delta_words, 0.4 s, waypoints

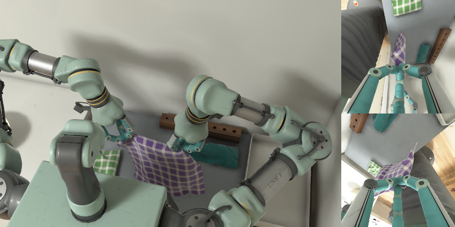R 33 912 657, -22 97 7, 1 8 -100, 0, tips 0 -8 142, 7 0 142, -8 3 143. L -129 915 696, 32 95 -6, -17 12 98, 0, tips 0 9 144, 1 -4 141, -8 0 143. Camera 1205, 0 76 65, 100 0 0

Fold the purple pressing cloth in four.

R left 4 down 5 near 15 tipnear 1 ccw 1 tipleft 1 open 14t500515491i478491483m524488481 L left 4 down 6 near 15 tipnear 2 ccw 1 open 19t500480487i480515481m526511480
